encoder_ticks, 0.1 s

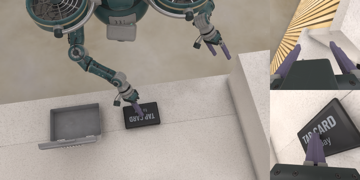R joints 64 12 -84 69 45 -45 -70, 495 29 47, 53 36 -76, -49 -61 -63, 0. L joints -17 65 28 131 -142 103 -36, 294 458 177, 37 50 -78, 67 44 60, 80. Torso joints 649. Camera 908 -19 1302, -40 3 -92, 13 99 -3
2771,2184,1097,2829,2560,1531,1247,0,1859,2784,2368,3542,429,3219,1635,80,649

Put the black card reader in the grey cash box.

2741,2252,1085,2990,2502,1488,1309,0,1856,2782,2371,3544,428,3221,1634,80,648
